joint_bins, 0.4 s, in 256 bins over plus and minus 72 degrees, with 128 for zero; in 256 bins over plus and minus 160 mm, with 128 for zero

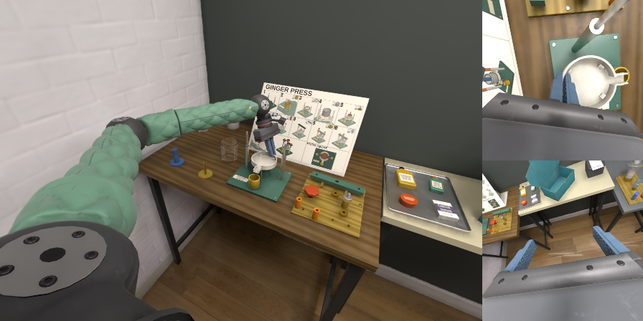R joints -19 62 66 137 -89 90 16, 464 -550 417, 74 20 -65, 21 -98 -6, 110. L joints 67 62 -69 85 -77 84 -78, 814 476 88, -5 -40 -91, -99 13 -1, 4. Torso joints 724. Base. Head 41 35. Camera 126 57 613, 62 53 -58, 65 -76 0

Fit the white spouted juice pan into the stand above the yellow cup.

128 128 128 128 128 128 128 255 127 128 128 128 128 127 128 0 128 128 128 128 128 128
